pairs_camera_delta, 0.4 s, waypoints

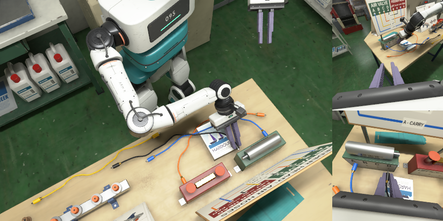R 273 131 1119, 33 79 51, -87 46 -15, 13. L 393 -278 1134, 3 99 15, -100 2 7, 24. Base. Camera 1136, -7 -42 -91

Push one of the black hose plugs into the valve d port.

R: position x=+3 y=+5 z=-5 rotation rx=-0.1 ry=+0.0 rz=+0.0 grip=-13 | L: position x=+0 y=+0 z=+0 | base forward=+0 left=+0 turn_left=+0.0
